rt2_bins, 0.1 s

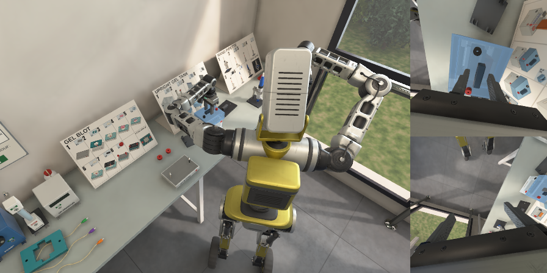R 398 -68 436, 0 0 -100, 0 100 0, 110. L 506 333 152, 1 0 -100, 59 80 0, 40. Base. Camera -569 129 1163, 64 14 -75, 20 -98 0

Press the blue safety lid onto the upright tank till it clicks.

0 128 128 128 128 128 128 0 128 128 133 128 128 128 161 128 128 128
